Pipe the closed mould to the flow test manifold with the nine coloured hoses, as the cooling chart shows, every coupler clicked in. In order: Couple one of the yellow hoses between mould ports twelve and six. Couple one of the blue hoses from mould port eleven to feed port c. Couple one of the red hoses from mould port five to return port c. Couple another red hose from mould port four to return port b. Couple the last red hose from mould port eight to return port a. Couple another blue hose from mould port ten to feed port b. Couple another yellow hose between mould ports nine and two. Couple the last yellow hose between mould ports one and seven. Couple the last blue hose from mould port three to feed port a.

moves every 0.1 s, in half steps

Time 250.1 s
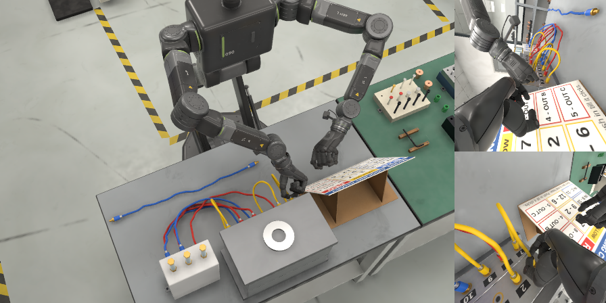C561 R550904427497561421579550536000t518537606i519553608m507545563r490542557l478541551e466825467 L582897453513568428588526540012t518472606i517434608m507457574r490460566l479461560e627838562

Rt499494501i499510499m500499509r500499506l500499504
R497498505t500491500i499512499m500499507l500499507
R498488513t500490501i499511500l500499506 L493496505
R502472524500500498500t500495499i499505500m500500502r500500502 L485496509
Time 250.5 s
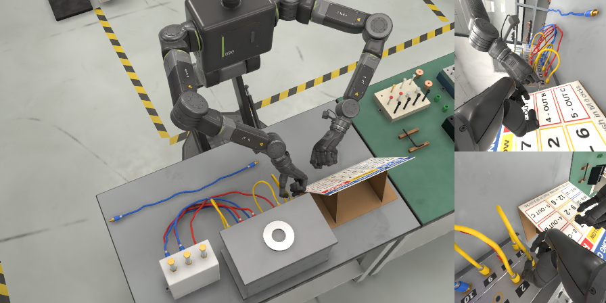C561 R550904428497561421579550536010t518529607i518565607m507544571r490541562l478539558e466825467 L581897454513568428588526540012t518472606i517434608m507457574r490460566l479461560e627838562

R494456534502502491500t500499500m500500504r500500502e478468502 L478494514500496500500
R472448538507508482500r500500502 L473494517502488500500
R440454526507512474500r500500502 L471492520504482499500
R410472509508516468500r500500502 L469492520504480497500
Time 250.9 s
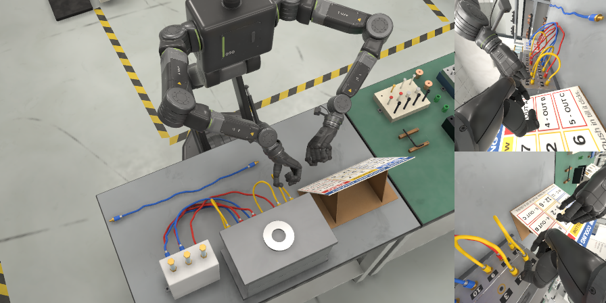C561 R543895435501564423586538533012t518528607i517566608m507543574r490540565l479539559e455819466 L576896457519569431584525548012t518472606i517434608m507457574r490460566l479461560e627840563

R393488494508518466500 L469492518504480497500
R388496488506518468500 L468494516504482499500
R388498488504518469500 L471494518502482500500e493506487
R390498490503518471500 L471494520502480500500e493508485
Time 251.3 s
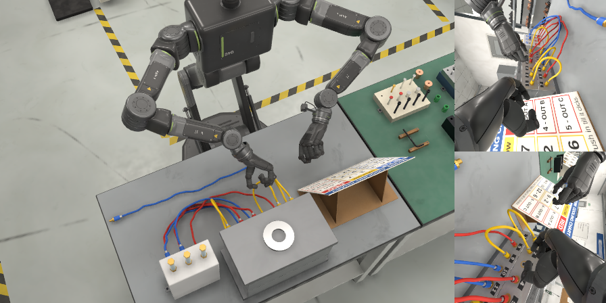C561 R521894432507567426596516523012t518528607i517566608m507543574r490540566l479539559e427827468 L571896461528571435577523559012t518472606i517434608m507457574r490460566l479461560e627843562

R388498490501518475500 L471492520502480498500e493510483
R388496488500518480500 L471494520504480497500
R390496488499518482500 L473494517504482497500
R392496488497520486500 L471494518504482499500
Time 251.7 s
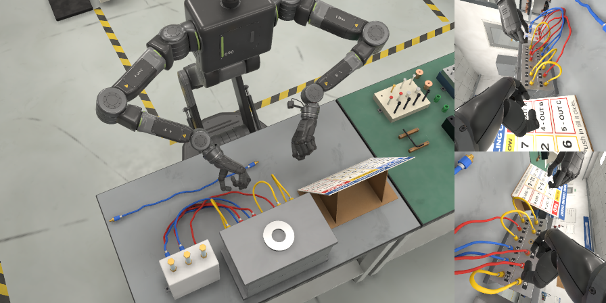C561 R502893430507566425599503512012t518528607i517566608m507543574r490540566l479539559e403835479 L566895464536572440570521568012t518472606i517434608m507457574r490460566l479461560e625845558

R392498490496520491500 L473494517504480499500
R392496490497520494500 L473494519504480499500
R394496489498518498500 L473494519504480499500
R394494489498520502500 L475492519502480498500
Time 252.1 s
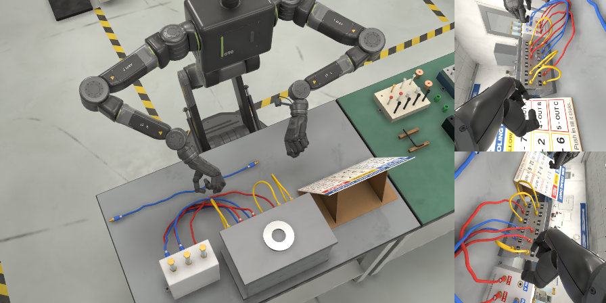C561 R477893427499564423600498497012t518528607i517566608m507543574r490540566l479539559e387838492 L560894468545573449559519579012t518472606i517434608m507457574r490460566l479461560e621846551

R396496489499520506500 L473494519502480498500
R394496489500520510500 L475494519504480499500
R396496489501520514500 L475494517504482499500
R396496489501522516500 L475494517504482499500
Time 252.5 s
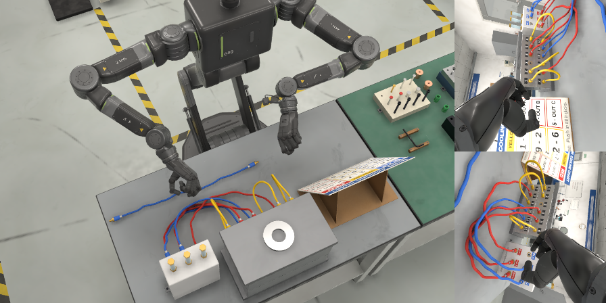C561 R455893424484563424598505483012t518528607i517566608m507543574r490540566l479539559e378838505 L555893471552574457548517586012t518472606i517434608m507457574r490460566l479461560e616848543

R400494488501522518500 L475494517504480497500e465502456
R404496489501520518500 L475494517504480497500e461500454
R411496490504518520500 L477494517504482497500
R419496491505518517500 L478494514502484500500
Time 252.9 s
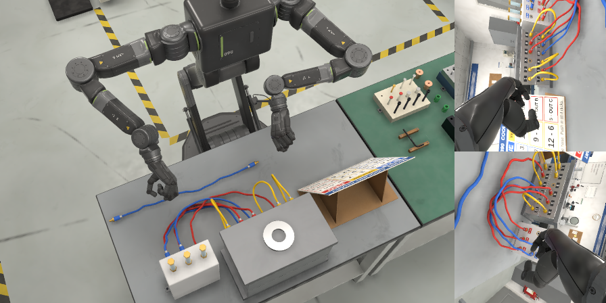C561 R435892422466561429594517471012t518528607i517566608m507543574r490540566l479539559e374839513 L550892475558574466537514592012t518472606i517434608m507457574r490460566l479461560e608849535

R431496492505516515500 L482496514502486500500
R444496494505512513500 L484496513502488500500
R454496494502510510500 L486496513502492500500
R461496497e495508515 L488496510
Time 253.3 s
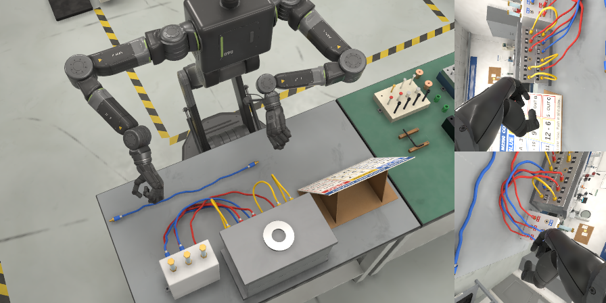C561 R424892420456560433590525464012t518528607i517566608m507543574r490540566l479539559e373839516 L547891477560574471530513595012t518472606i517434608m507457574r490460566l479461560e603851531

R473496499e495510515 L491498508e493504493
R488496500500502500500 Le493496495
hold
hold
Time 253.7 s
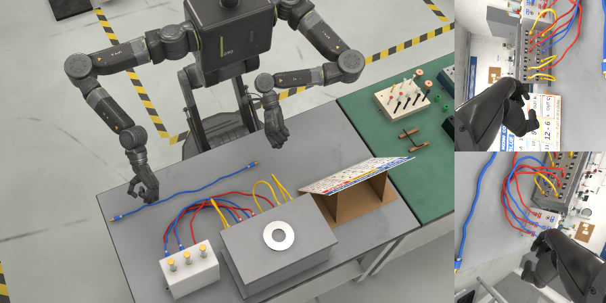C561 R421892420455560434589525462012t518528607i517566608m507543574r490540566l479539559e372840518 L546891478560574471530513595012t518472606i517434608m507457574r490460566l479461560e602850530

hold
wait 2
R504498501 L504498501
R506496501 L507498503
hold
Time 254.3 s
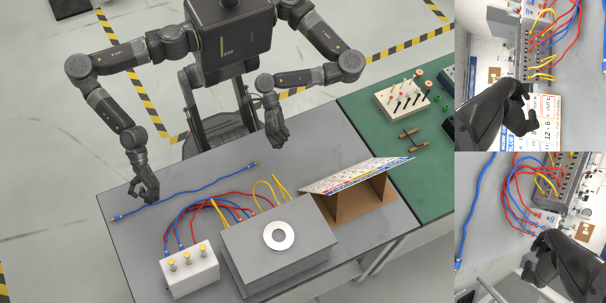C561 R421892420455560434589525463012t518528607i517566608m507543574r490540566l479539559e372840517 L546891478560574471530513595012t518472606i517434608m507457574r490460566l479461560e602850530

hold
hold
hold
B500493500
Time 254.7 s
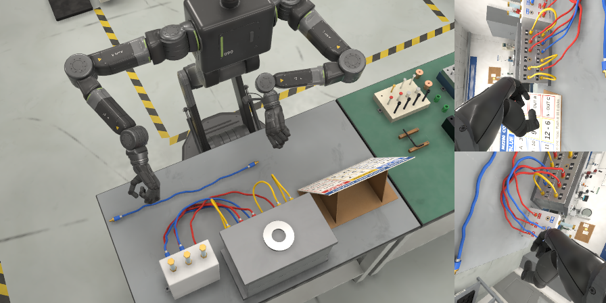C561 R421892420455560434589525463012t518528607i517566608m507543574r490540566l479539559e372840517 L546891478560574471530513594012t518472606i517434608m507457574r490460566l479461560e603850530

B499481501
B499468501
B498459501
B498456501
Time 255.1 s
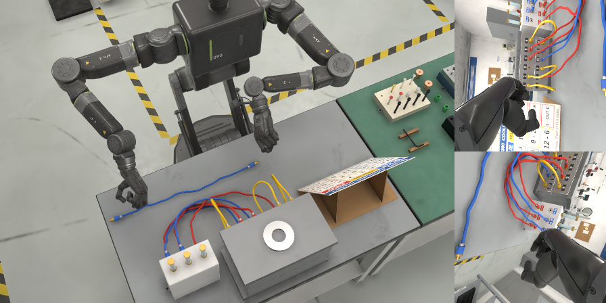C561 R409892415455560434589526463012t518528607i517566608m507543574r490540566l479539559e361840513 L534891473560574471530513595012t518472606i517434608m507457574r490460566l479461560e591850526

B499461502
B499471502
B499486501
hold
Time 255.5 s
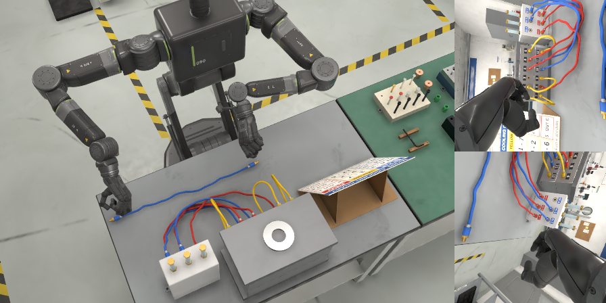C561 R399892410456561434590525463012t518528607i517566608m507543574r490540566l479539559e350840507 L524891469561574471529513595012t518472606i517434608m507457574r490460566l479461560e581850522

hold
hold
hold
R489506496
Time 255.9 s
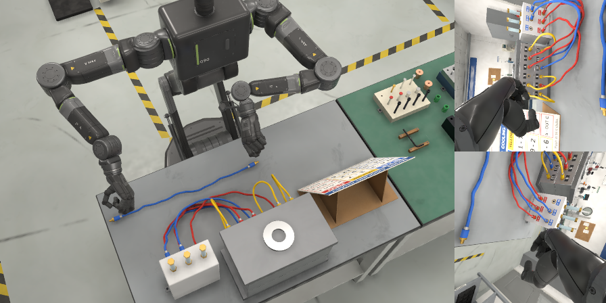C561 R400892411455560434589526463012t518528607i517566608m507543574r490540566l479539559e350840507 L525891469560574471529513595012t518472606i517434608m507457574r490460566l479461560e580850522

hold
hold
hold
hold
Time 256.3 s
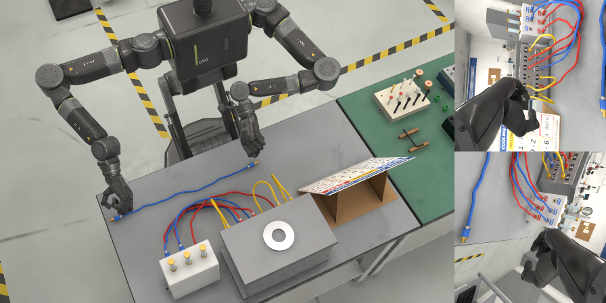C561 R400892410456560434589525463012t518528607i517566608m507543574r490540566l479539559e350840507 L525891469560574471529513595012t518472606i517434608m507457574r490460566l479461560e580850522

hold
R497516507500508500500 L497516505502494500500
R493534516500516502500 L492532510502486500500
R493544520505526507500 L490544512504476499500
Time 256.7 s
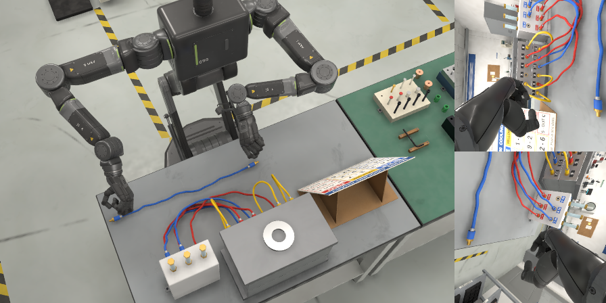C561 R399896412450560437586526457012t518528607i517566608m507543574r490540566l479539559e350840507 L524896470562574476523512596012t518472606i517434608m507457574r490460566l479461560e578853521

R493542518508532511500 L492542512504470497500
R495544515508536509500 L492544510506466497500
R493544516505540505500 L490544510506464499500e444522472
R493546518502540498500 L490544510508464499500e439476458
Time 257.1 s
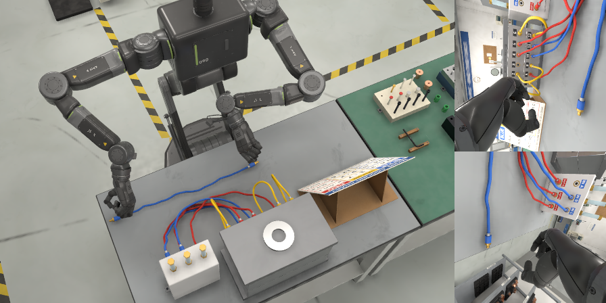C561 R396904416435560453574533441012t518528607i517566608m507543574r490540566l479539559e354839498 L522904473566574492503508600012t518472606i517434608m507457574r490460566l479461560e568860516

R491544518499538492500 L492542510506464497500e436448453
R491542518493536487500 L494540511506464497500e437452459
R491538518488534482500 L494542511506464499500e437472469
R493536518484530481500 L494542511506466499500e445488478
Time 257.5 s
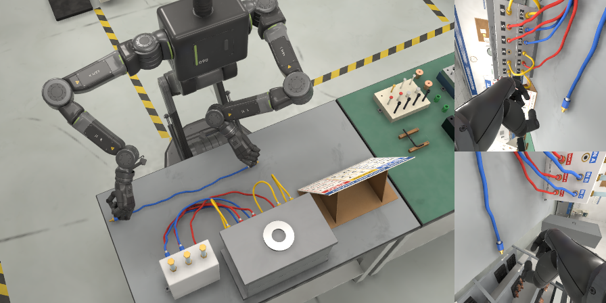C561 R394915420431565469557522421012t518528607i517566608m507543574r490540566l479539559e357839494 L520914475567573514476504597012t518472606i517434608m507457574r490460566l479461560e556852508

R494534513480528479500 L494542509506466499500e446502484
R496534511478526480500 L494542509506466499500e449512487
R496534511478526480500 L495542507506466499500e454518492
R498532509483520487500 L497536505504476499500e469524498
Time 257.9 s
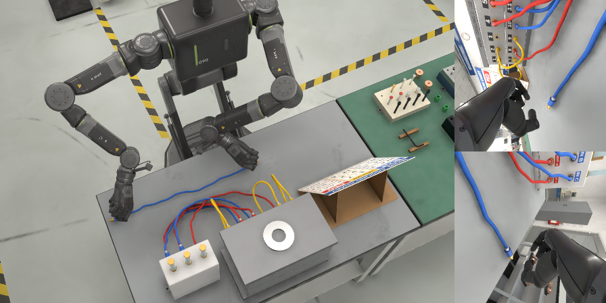C561 R393922422435570471543503410012t518528607i517566608m507543574r490540566l479539559e358841492 L519922477563571532454501589012t518472606i517434608m507457574r490460566l479461560e547854505

R499528504491512494500 L500528502502488500500e482524501
R500518502497506496500 L503518504
hold
L500498502
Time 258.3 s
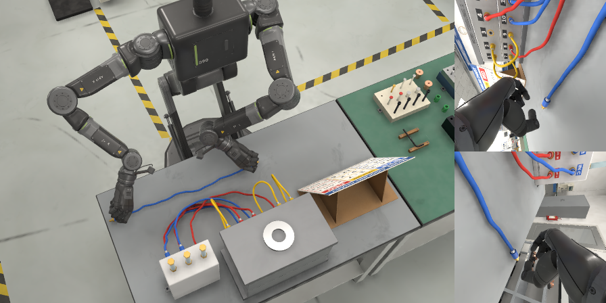C561 R393925422435571472540500408012t518528607i517566608m507543574r490540566l479539559e360842489 L519925478562571534451500587012t518472606i517434608m507457574r490460566l479461560e545857506

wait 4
R500496502
hold
hold
hold
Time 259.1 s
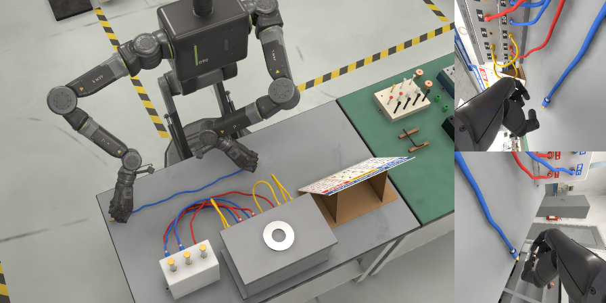C561 R393925422435571472540500408012t518528607i517566608m507543574r490540566l479539559e360842489 L519925478562571534451500587012t518472606i517434608m507457574r490460566l479461560e545857506

R502518502 L502520502e497524507
R503538504 L502540502e496544513
R503548504 L500550502e493554516
R502542502 L500542502e493548516
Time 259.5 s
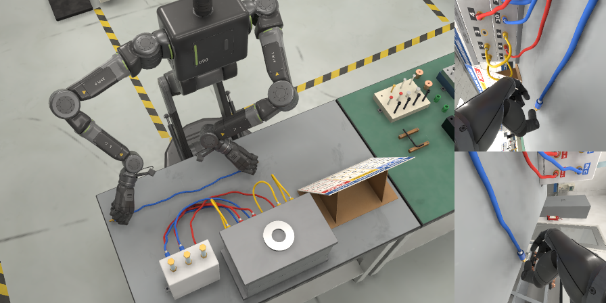C561 R393932422435571472540500408012t518528607i517566608m507543574r490540566l479539559e362843486 L519932478562571534451500587012t518472606i517434608m507457574r490460566l479461560e544863508

R502532502498500500500 L500534502e495540515
R503522504 L502524502e496530513
R501512504e504510497 L502512502
hold
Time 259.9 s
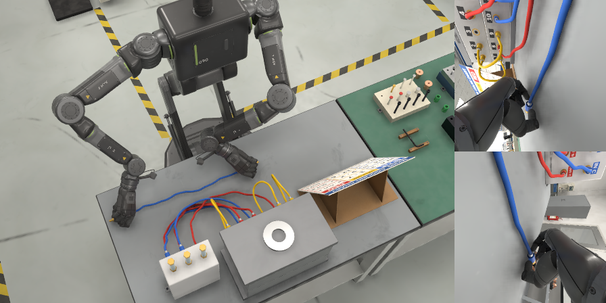C561 R393937422435571471540499408012t517528606i517566608m507543574r490540566l479539559e365845483 L519937478562571534451500587012t517472606i517434607m507457574r490460566l479461560e544870510

hold
hold
R500498502t501502500i500497500 L502500502t500498501i500503501
R500496502t501504500i501495500 L502498502t501496501i501505501
hold
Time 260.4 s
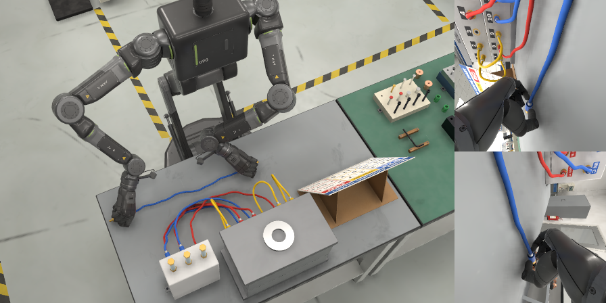C561 R393937422435571472540500408011t517529606i517565607m507543574r490540566l479539559e364846484 L519937477562571534451501587011t517471606i517434608m507457574r490460566l479461560e544870510

Ri501495500 Lt501497500i501505500
Rt500502500i500495500 Lt500498500i500506500
hold
Rt500500499i500499499 Lt500502499i500501499
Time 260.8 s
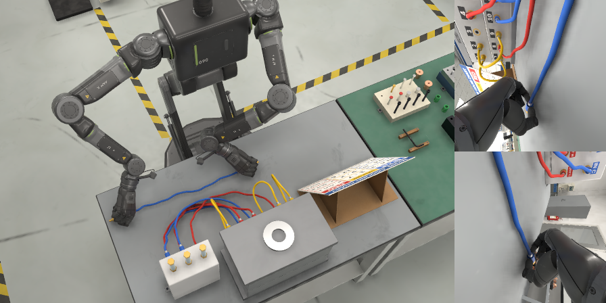C561 R393936422435571472540500408005t517532606i518560608m507543574r490540566l479539559e364845484 L519936477562571534451501587004t517468607i518440609m507457574r490460566l479461560e544869510

Rt501505497i501495497m500500497r500500498l500500498 L501500504t501497497i501505496m500500499r500500498l500500499
Rt501506496i501494496r500500497l501500497 Lt501491495i502509494m500500497r500500497l500500497
Rt501504498i501496498m500500497 Lt501487494i502512494l501500497
Rt500505499i501494498m500500497r500500497l501501497 Lt501492496i502508496m500500497r500500497
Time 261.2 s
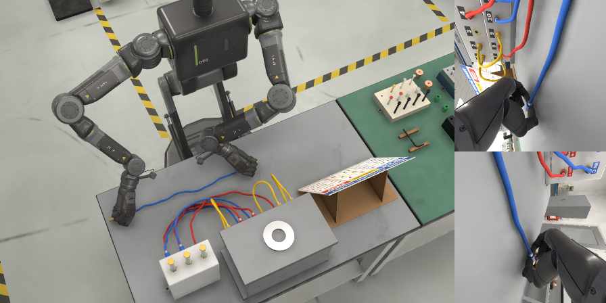C561 R393937422435571472540500408004t518533605i518560607m507544572r490540563l479539557e364846484 L519937478562571534451500587004t518467606i518441607m507457572r490460564l479461557e544870510

Rm500500497r500500497 L502498502t500496498i501505498m500500497r500500497l501499498
Rt500505498i501493497m500500497l500500498 Lm500500497l500500498
R502484500502498502500m500500497r500500497l500500498 L502486502502504502500t500497498m500500497r500500497l500500498
R506462499502492502500 L500464502502510502500m500500497r500500497l500500498e510470490
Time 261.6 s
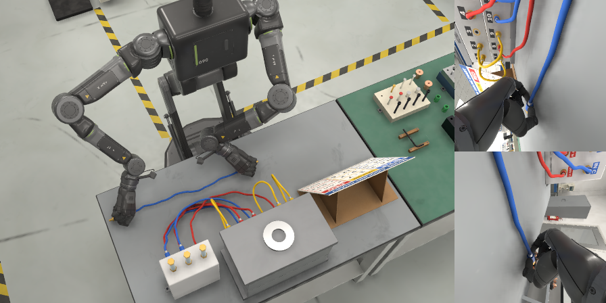C561 R393936422435571472540500408004t518533606i518559608m507544568r491540560l479540554e364845484 L519936478562571534452500588003t518467606i518440608m507457568r491460561l479460555e544869510

R520444496504482501500m500500497r500501497l500501498 L501444504505518503500
R540440495508472500500 L501436504509528504500m500500497r500499497l500499498
R557444489512466500500m500500497r499501498l500501498 L500434502513534504500e539468501
R569452487514462499500 L502432498513536504500e540476505
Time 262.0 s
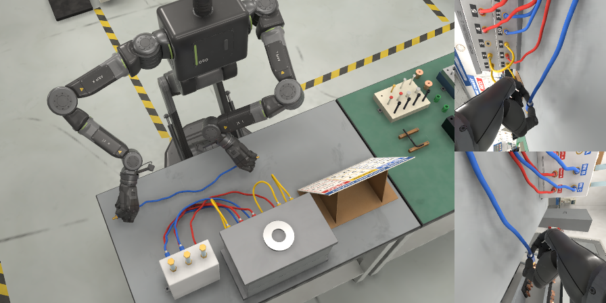C561 R399925421440572465555505417004t518533606i518560608m507544565r490541557l479541552e360842489 L518924478566571527468494595003t518467606i518440608m507457565r491459557l479459553e551861508

R574458484514462501500m500501498r499501499l500501499 L502436489513536504500m500499498r499499499l500499498e535466502
R574464484513462504500t500507497i501492496 L504440477513536502500e528454497
R576464482513462506500t501508496i502490495r500501499 L504446465512538500500r499499499e526448497
R574464482513462506500t501510495i502489494r500501499 L506452456510538500500m500499499r500498499e524450500
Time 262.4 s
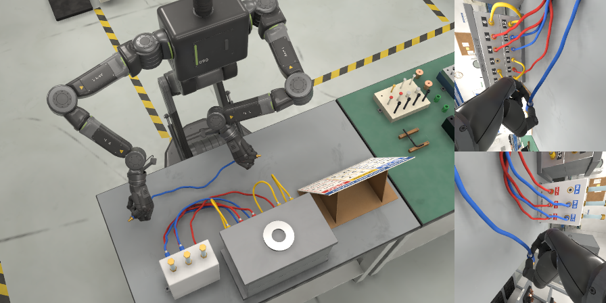C561 R414918417448574457574514435004t518533606i518559608m507545563r490542556l478541551e362840487 L519912473570570515493485599004t518467606i518440608m507456563r490459556l478458551e558853509

R574462482512464508500t501511495i502488493 L507460450508538500500t500496498i501506497e525450501
R572462484510464510500t501512494i503487492 L508466448508538500500t500495497i501507496e525464505
R574462484508462511500t501511495i503488493 L508468444506538501500t500493496i501509495e524478508
R572464484507462513500t501512494i503487492 L508468444502538500500t500492495i502510494e528478511
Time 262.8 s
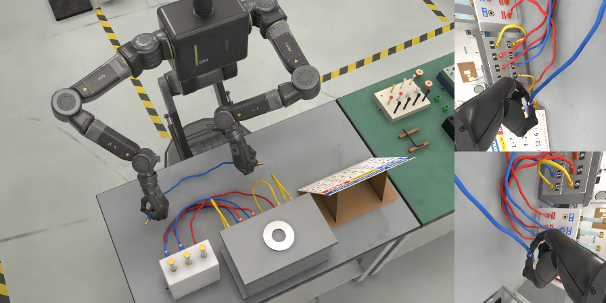C561 R429911413456575451587524457003t518533606i521559608m507545563r490543556l478542551e367837480 L520905461572569501519479596004t518467606i518440608m507455562r490457556l478458551e563845510

R570464485505462513500t501513494i499487492 L508466444498540500500t500491495i502511494e524472510
R568464485503462514500t502511495i498489493 L510466443498540500500t501489494i503512492
R568464485500464512500t503511495i495489493 L510468445496540503500
R569466487498464513500t504511495i494489492 L510468445495538505500t501487494i503515492
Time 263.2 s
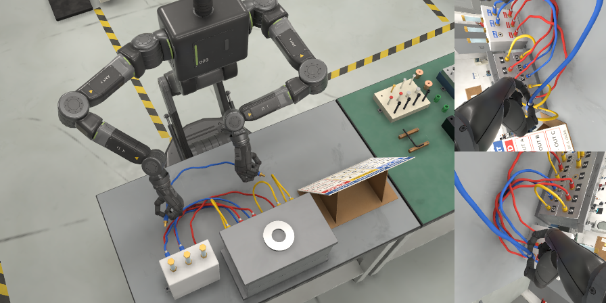C561 R444905409463572441593533481002t516535605i523558608m507545563r490543556l478542551e375832473 L522899449570569481544480587004t518466606i521441608m507455562r490457556l478458551e568840512

R567466487498462513500t504508497i497490494 L508468446493538505500
R565466486496462513500t504506497i497492494 L508468446491538506500
R562466484494462511500t504507497i497490494 L510472445491540508500
R563468486494462511500t503507497i500491495 L512476443492538510500e528490519
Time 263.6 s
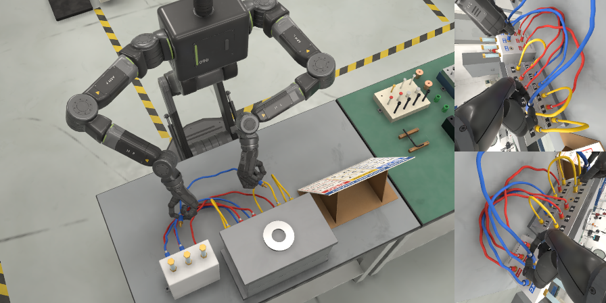C561 R455899406472568433592540502003t518534606i520559608m507545563r490543556l478542551e383828468 L523894438561570463564485575004t518467607i518441608m507455562r490457556l478458551e575837516

R558478481494462509500t501508496i501490494 L512494447490538510500e523500516
R550494472494462509500t500507496i501492495 L514516453490538512500
R531516468493462507500t500509496i502491495e530500484 L514538465492536512500
R507532470493464507500t500507496i502492495e515510491 L512548477492534514500
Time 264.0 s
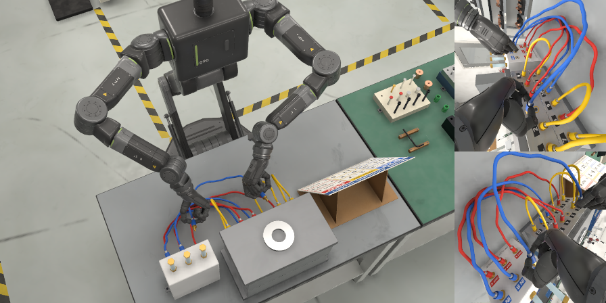C561 R467896401486564424585546523003t519533606i518559608m507545563r490543556l478542551e391826464 L525895427544571445582493557004t518467607i518441608m507455562r490457556l478458551e579839519

R490538478495472505500t500508496i502491495e507512495 L508548488494528511500
R483536485496484503500t500510495i502489494e500516498 L507542497497516507500
R490520492498492500500t500506498i501493496m500501499e502512498 L502524500498508502500t501488494i503513493
R494512499t500505498i501494497 Lt501493496i502509495
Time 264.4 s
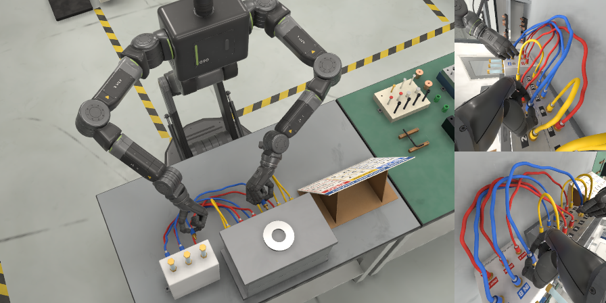C561 R465904396497561421579550536003t519533606i519559608m507545563r490543556l478542551e391829463 L526904423530571436590500543004t518467607i519441609m507455562r490457556l478458551e580843521

Lt500494497i500507496
L502498502
Li500507496
hold
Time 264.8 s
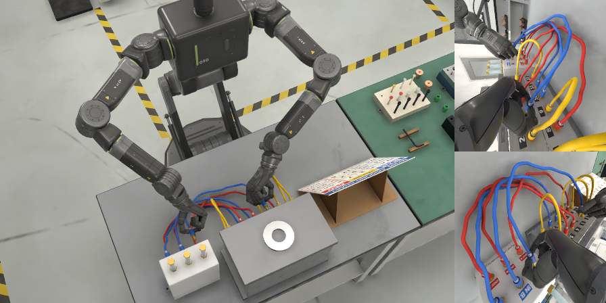C561 R465905395498561421579550536004t519533606i519559608m507546562r490543556l478542551e391829463 L526905423530571436591500542004t517467607i518441609m507455562r490457556l478458551e580843520

hold
hold
L499496504
hold
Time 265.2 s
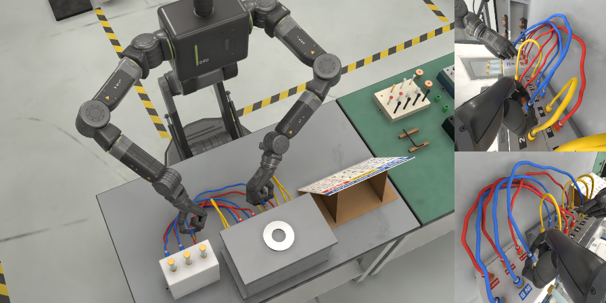C561 R465905395498561421579550536004t519533606i519559608m507546562r490543556l478542551e391829463 L526905423530571436591500542004t517467606i518441608m507455562r490457556l478458551e580843520

hold
hold
R505498493505498505500 L503500495504504501500
R511500482511496506500 L509500484507506503500
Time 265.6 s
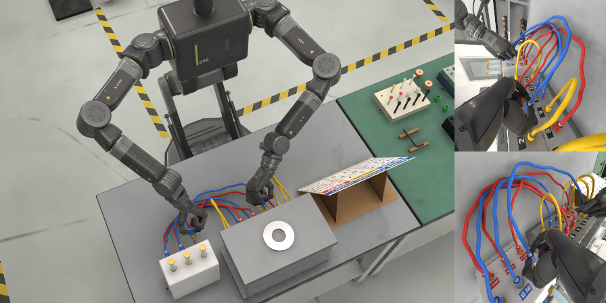C561 R465905395497562422578550537004t519533606i519559608m507546562r490543556l478542551e392829463 L526905423529572437591500542004t517467606i518441608m507455562r490457556l478458551e580842520

R514500477513494506500 L510496478509506504500e471454475
R512500479511496504500 L512496477507504505500
R510498486507498503500 L509492484
R506496491 L508494488e488494492
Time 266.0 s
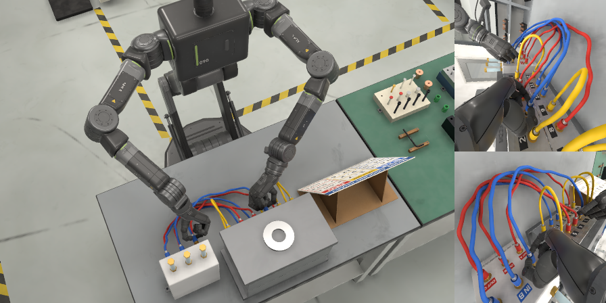C561 R468906390497568427575550543004t519533606i519559608m507546562r490543556l478542551e398831460 L528905418525575439592500539004t517467606i518441608m507455562r490457556l478458551e575834516

R507496495 L505496493e495510497
R507496495 L503498495e495514495
hold
Li502508495
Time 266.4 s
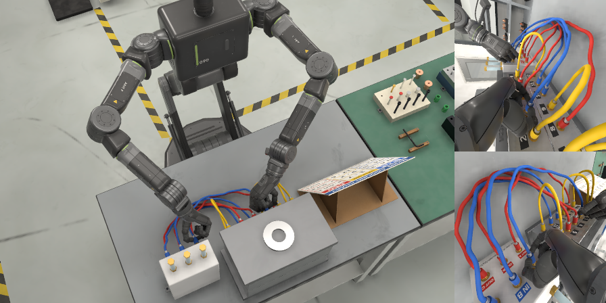C561 R469905389497568427576550543004t519533606i519559608m507546562r490543556l478542551e400831460 L528905417525575439592500539004t518467606i518441608m507455562r490457556l478458551e574836516

Rt499505498i501493496m500500501 Lt501492496i502510494
Lt501491496i502511494
Lt500489495i502512493
R504494499t499508496i501491494 L504498499t501483491i504517489m500500501
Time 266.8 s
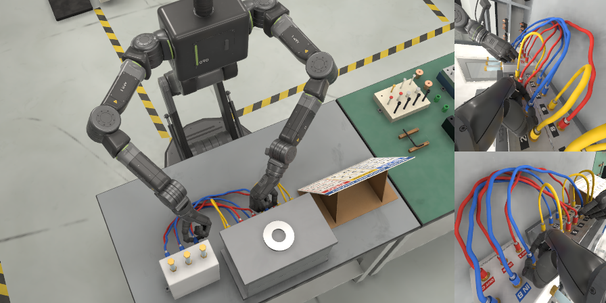C561 R468905389497568427576550543004t519533606i519559608m507546563r490543556l478542551e400831460 L528905417525575439592500539004t518467606i518441608m507455562r490457556l478458551e574836516

R506492497 L506498497t502480488i505520486e497510496
R509492492t500510495i502489493 L507498493t502479488i505521486e497518496
R510492488t500512494i503487493 L508498488e498520498
R510492488t500514493i503486492 L510498488e498518498
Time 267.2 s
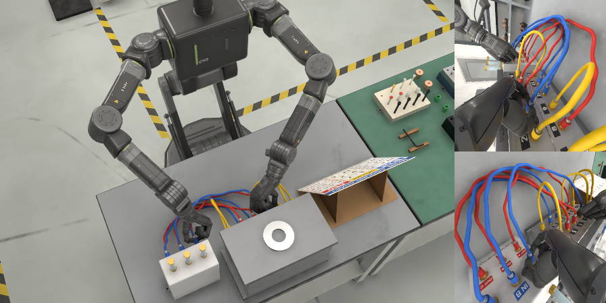C561 R469905388497568427575550543004t520533606i522558607m507546563r490543556l478542551e401832459 L528904415525575439592501539004t520467607i518442608m507455563r490457556l478458551e574838516

Rt500516491i503484490
R506498497t500518490i500483489
Rt500520488i503481487
hold
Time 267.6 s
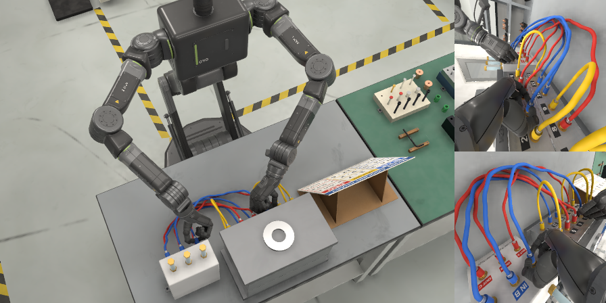C561 R470905388497568427575550543004t519533606i518559607m507546563r490543556l478542551e402832459 L528904415525575439592500538004t520467607i518442608m507455563r490457556l478458551e574839516

hold
R502496500t500519490i504482488 L508498500t499480489i504519488
R499496504t500509496i502491496 L505498505t500491495i502509495
Rt500499500i500499500 L505500505t500501500i500501500
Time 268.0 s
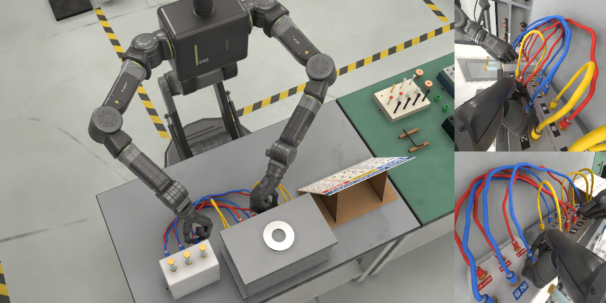C561 R470905388497568427575550543004t519533607i519559608m507546563r490543556l478542551e401832459 L528904415525575439592500539004t519467607i519442608m507455563r490457556l478458551e574839516

R499496504i500501500 L503500506i500499500
R499496506498500500500t500498500i499502500 Lt500502500i499498500
R498498509496500499500t500497500i499503500e496490501 L502500510498498498500t500503501i499498500
R493500516489504496500i500502499e481488508 L497504519495496495500t500504501i499498500
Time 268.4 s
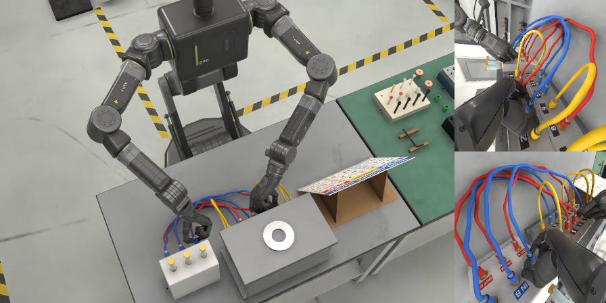C561 R469905388497567425576550542008t519530607i518561608m507546563r490543556l478542551e400831459 L528905416526574438592500539007t520469607i518439608m507455563r490457556l478458551e575838516

R490500522482506493500e468494512 L495504525491494494500i500498499e514516510
R492500522t500501500 L493500520489496498500t501502500e512514508
Rt499501500i499501500m500499505r500500503l500500503 Lt501501499i500498499m500501504r500501502l500501501
Rm500498507r500499504l500499503 Lt500500499i500499500m500502507r500502506l500502505
